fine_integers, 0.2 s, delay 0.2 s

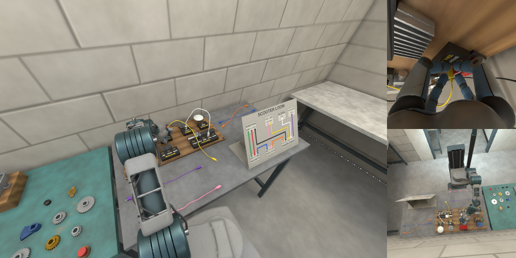R 682 -21 906, 46 -43 -77, 85 -3 52, 23, tips 0 -17 154, 19 0 155, 0 25 157, -25 0 157. Base. Head -28 42. Camera 13 124 1554, 65 -34 -67, -46 -89 0
68152,-2083,90553,18757,15914,946,2312,0,-1710,15380,1917,0,15499,0,2502,15734,-2498,0,15724,0,0,0,-4831,7399

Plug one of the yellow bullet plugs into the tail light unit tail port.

68276,-2423,91373,18585,16273,-112,4039,0,-3265,15886,3027,0,15829,0,2523,15732,-2501,0,15728,2,0,0,-4831,7399
